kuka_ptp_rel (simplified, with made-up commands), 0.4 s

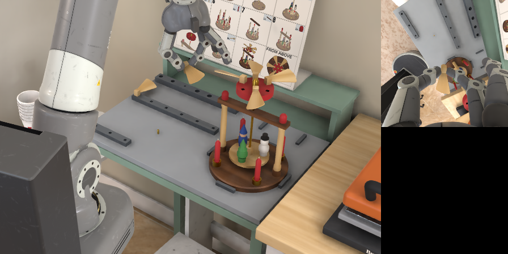R joints 8 21 7 99 -21 65 28, 622 -24 297, 9 -1 -100, 70 -71 7, 9, tips 0 -19 175, 30 95 176, 0 13 178, -30 97 176. Torso joints 791. Camera -658 -502 1095, 76 28 -59, 35 -94 2

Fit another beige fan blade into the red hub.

PTP_REL {A1 -1.75, A2 -2.42, A3 -4.05, A4 0.47, A5 -1.24, A6 3.27, A7 14.42}
GRIP(0.0)
